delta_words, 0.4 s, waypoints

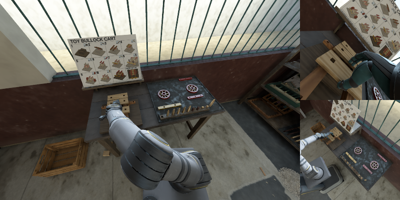R -215 559 395, -3 98 19, -23 -19 95, 63, tips 13 1 104, 18 77 105, 3 77 105. Base. Camera 1448, 0 76 65, 100 0 0

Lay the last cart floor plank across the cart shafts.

R left 7 down 1 away 22 tipaway 1 open 1t500499500i500500500m500500500 B500500500
